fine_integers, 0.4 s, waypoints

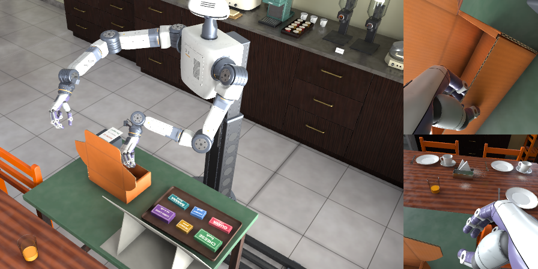R 731 -119 263, -7 53 -85, 99 14 0, 26, tips 15 26 125, 24 67 125, 6 67 125, -10 40 66, -21 39 60. L 507 62 58, -7 40 -92, -99 -17 0, 0, tips 15 -41 124, 22 -53 126, 4 -52 124, -12 -49 122, -28 -50 109. Base. Camera 1167 1436 1445, -48 -62 -62, -82 57 7
73076,-11917,26282,-17551,-20206,-5083,2578,1521,2627,12451,2363,6684,12545,602,6725,12538,-969,4035,6618,-2137,3945,5974,50665,6244,5829,-21683,18360,4567,0,1541,-4075,12376,2164,-5326,12570,378,-5196,12420,-1227,-4936,12186,-2803,-5038,10941,0,0,0

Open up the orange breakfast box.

73066,-11911,26285,-17552,-20205,-5084,2603,1509,2610,12451,2374,6670,12555,601,6744,12545,-971,4039,6644,-2104,3963,5990,50643,6255,5825,-21661,18370,4575,422,1543,-3640,12400,2210,-5751,12576,399,-5648,12458,-1254,-5385,12202,-2801,-5446,10940,-1,4,0
